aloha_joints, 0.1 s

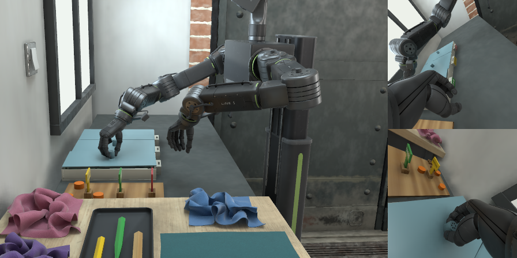R joints 64 3 -74 70 36 -64 43, 595 104 64, 1 1 -100, 91 41 2, 14, tips 12 26 104, 20 52 105, 5 53 105, -9 36 47, -18 35 43. L joints 74 82 -88 124 106 -50 -37, 375 234 112, -8 -3 -100, -32 95 0, 18, tips 13 -24 104, 17 -55 105, 4 -55 105, -11 -55 102, -23 -56 92. Torso joints 704. Base. Camera 694 1467 501, -26 -93 -25, -96 26 3
[1.292, 1.423, -1.541, 2.171, 1.849, -0.878, -0.651, 0.23, 0.013, -0.024, 0.104, 0.017, -0.055, 0.105, 0.004, -0.055, 0.105, -0.011, -0.055, 0.102, -0.023, -0.056, 0.092, 1.114, 0.049, -1.289, 1.220, 0.623, -1.118, 0.755, 0.17, 0.012, 0.026, 0.104, 0.020, 0.052, 0.105, 0.005, 0.053, 0.105, -0.009, 0.036, 0.047, -0.018, 0.035, 0.043, 0.704, 0.000, 0.000, 0.000]

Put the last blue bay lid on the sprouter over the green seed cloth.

[1.292, 1.421, -1.541, 2.166, 1.851, -0.880, -0.653, 0.23, 0.013, -0.024, 0.104, 0.017, -0.055, 0.105, 0.004, -0.055, 0.106, -0.011, -0.054, 0.102, -0.023, -0.056, 0.091, 1.106, 0.046, -1.292, 1.208, 0.618, -1.108, 0.753, 0.01, 0.014, 0.044, 0.097, 0.018, 0.042, 0.101, 0.005, 0.046, 0.102, -0.009, 0.036, 0.047, -0.018, 0.035, 0.043, 0.704, 0.000, 0.000, 0.000]
